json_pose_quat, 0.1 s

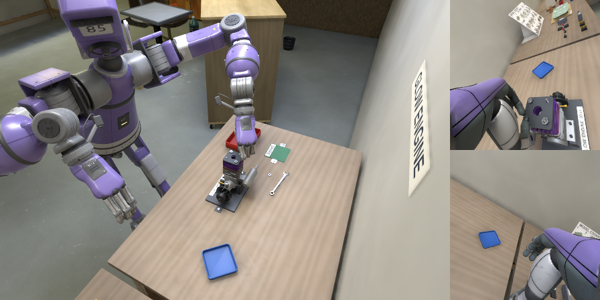R 428 -273 262, 0 0 -100, 100 -1 0, 69, tips 15 5 125, 21 89 125, 4 89 126, -12 89 122. L 507 132 161, 0 1 -100, -71 70 1, 4, tips 18 -33 106, 18 -61 108, 6 -43 74, -10 -40 66. Base. Camera 876 -425 796, -46 58 -68, 79 61 -1
{"right": {"position": [0.428, -0.273, 0.262], "rotation": [0.002, -0.709, -0.705, 0.001], "gripper": 0.069, "thumb": [0.015, 0.005, 0.125], "index": [0.021, 0.089, 0.125], "middle": [0.004, 0.089, 0.126], "ring": [-0.012, 0.089, 0.122]}, "left": {"position": [0.507, 0.132, 0.161], "rotation": [0.000, -0.385, 0.923, 0.005], "gripper": 0.004, "thumb": [0.018, -0.033, 0.106], "index": [0.018, -0.061, 0.108], "middle": [0.006, -0.043, 0.074], "ring": [-0.010, -0.040, 0.066]}, "base": [0.000, 0.000, 0.000]}

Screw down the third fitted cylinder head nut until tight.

{"right": {"ring": [-0.012, 0.088, 0.122]}, "left": {"rotation": [-0.003, -0.532, 0.847, 0.004], "gripper": 0.005, "index": [0.018, -0.060, 0.108], "ring": [-0.010, -0.041, 0.066]}}
